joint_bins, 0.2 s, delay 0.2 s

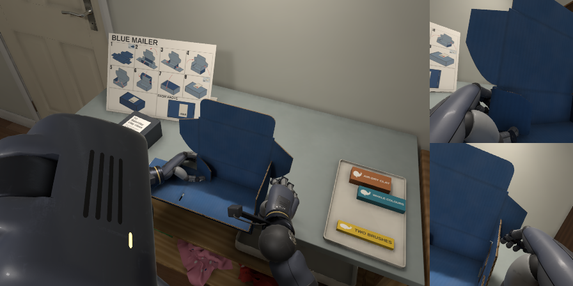R joints 13 32 -31 135 -1 -70 59, 496 -121 905, 45 29 -85, 89 -12 43, 88, tips 15 -5 124, 21 99 125, 4 99 126, -13 99 122, -28 99 105. L joints 9 20 -13 89 100 -28 -31, 589 112 818, 33 -84 -44, -85 -6 -52, 35, tips 25 -24 123, 21 -75 125, 4 -72 126, -13 -69 122, -27 -73 109. Torso joints 642. Base. Camera -27 -184 1601, 67 28 -69, 40 -92 1

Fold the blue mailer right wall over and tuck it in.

128 128 128 128 128 128 128 239 128 128 128 128 128 128 128 128 128 128 128 128 128 128 128 123 125 130 139 66 131 183 108 128 128 128 128 128 128 128 128 128 128 128 128 128 128 128 128 128 128 128
